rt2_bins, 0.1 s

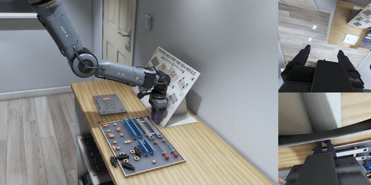R 530 -255 15, -2 -2 -100, -3 -100 2, 19. L 440 374 555, 0 0 -100, 0 -100 0, 94. Base. Camera -6 -1152 665, 39 81 -44, 91 -40 8

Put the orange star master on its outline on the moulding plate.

0 128 128 128 128 128 128 212 128 128 128 128 128 128 0 128 128 128
